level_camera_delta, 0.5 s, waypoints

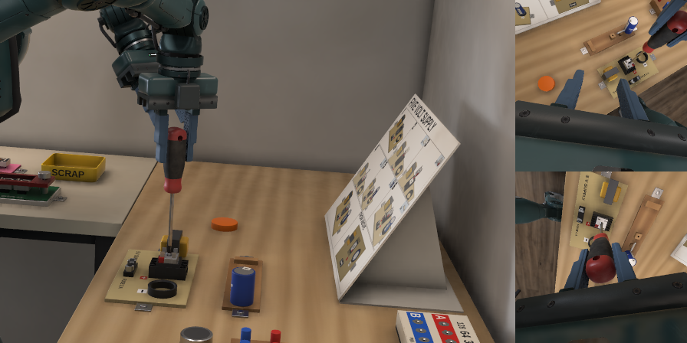R -103 322 1269, -1 100 0, 88 1 47, 32. L -126 298 1429, 49 76 -43, -66 0 -75, 50. Base. Camera 1346, 2 26 97, 100 -7 0

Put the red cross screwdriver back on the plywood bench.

R500468500502441501488 L500501500500499501500 B500500500
